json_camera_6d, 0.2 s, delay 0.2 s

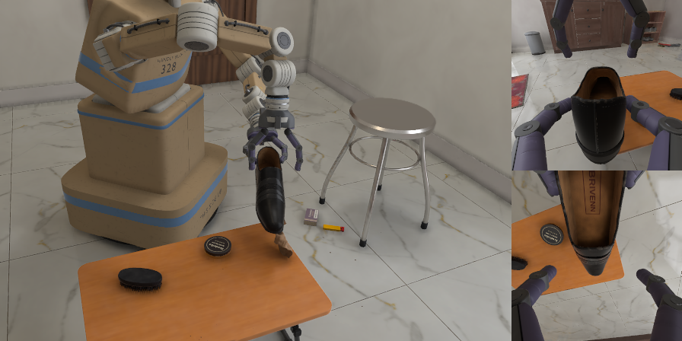R 50 -14 1191, -2 97 26, 100 1 5, 103, tips 0 -60 146, 0 60 147. L 37 -31 1296, 16 70 -70, -98 5 -17, 61, tips 0 42 146, 0 -35 146. Camera 1089, 4 -86 -51
{"right": {"position": [0.050, -0.014, 1.191], "rotation": [-0.048, -0.259, 0.965, 0.999, 0.010, 0.053], "gripper": 0.103, "thumb": [0.000, -0.060, 0.146], "index": [0.000, 0.060, 0.147]}, "left": {"position": [0.037, -0.031, 1.296], "rotation": [0.082, -0.712, -0.698, -0.984, 0.051, -0.169], "gripper": 0.061, "thumb": [0.000, 0.042, 0.146], "index": [0.000, -0.035, 0.146]}}

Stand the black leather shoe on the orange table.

{"right": {"position": [0.050, -0.014, 1.190], "rotation": [-0.048, -0.259, 0.965, 0.999, 0.011, 0.053], "gripper": 0.104, "thumb": [0.000, -0.060, 0.146], "index": [0.000, 0.060, 0.147]}, "left": {"position": [0.038, -0.034, 1.295], "rotation": [0.083, -0.719, -0.690, -0.984, 0.050, -0.170], "gripper": 0.046, "thumb": [0.000, 0.013, 0.139], "index": [0.000, 0.006, 0.130]}}
